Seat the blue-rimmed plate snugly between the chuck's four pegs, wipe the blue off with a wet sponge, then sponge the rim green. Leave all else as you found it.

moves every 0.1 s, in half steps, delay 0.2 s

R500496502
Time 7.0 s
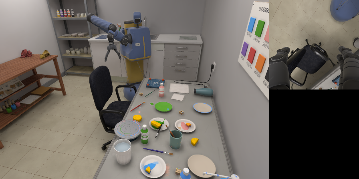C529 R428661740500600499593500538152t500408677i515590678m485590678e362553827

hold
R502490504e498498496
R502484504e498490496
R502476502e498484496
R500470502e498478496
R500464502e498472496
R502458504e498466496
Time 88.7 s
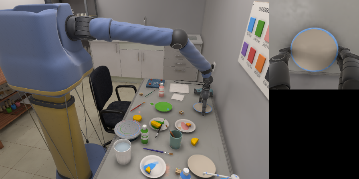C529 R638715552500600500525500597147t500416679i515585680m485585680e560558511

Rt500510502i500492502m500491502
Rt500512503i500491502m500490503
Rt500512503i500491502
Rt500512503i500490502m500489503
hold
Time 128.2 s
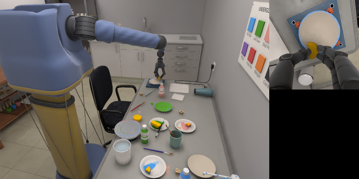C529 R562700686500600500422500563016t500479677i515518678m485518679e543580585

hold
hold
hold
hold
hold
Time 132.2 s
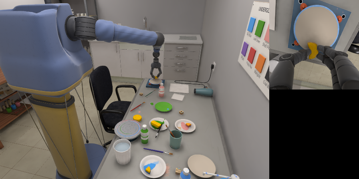C529 R552703697500600500400500503016t500479677i515518678m485518679e539576594

R482476461500482500500
R461486423502474500500e546488432
R466504431502476500500
R482516474500482500500
R489518531498490500500
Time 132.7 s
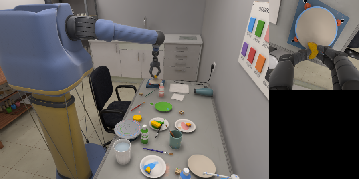C529 R549700692500600500401500487016t500479677i515518678m485518679e540573593

R489506575
R488488565500496500500
R494476521500490500500
R492476461502482500500
R482486415502474500500
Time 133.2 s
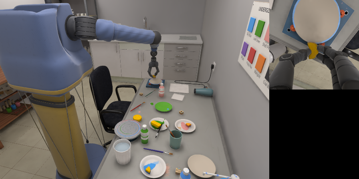C529 R546702702500600499402500479016t500479677i515518678m485518679e535575602

R485504425500476500500
R491516471500482500500
R481514530500490500500
R468504569
R470488563498496500500e460498566
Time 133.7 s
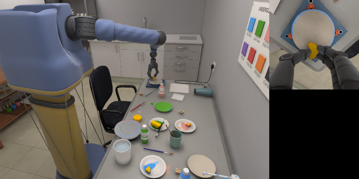C529 R544702690500600500408501461016t500479677i515518678m485518679e542573590

R488478519500490500500
R502478460502480500500
R506488411500474500500
R505504425500476500500
R499516472500482502500
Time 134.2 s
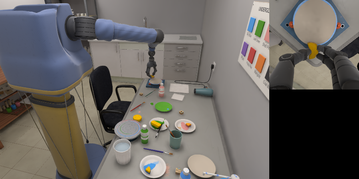C529 R541700694500600500413500451016t500479677i515518678m485518679e539571596

R474514526
R449504561
R452488550500494498500
R479478516500490498500
R513478461500482500500
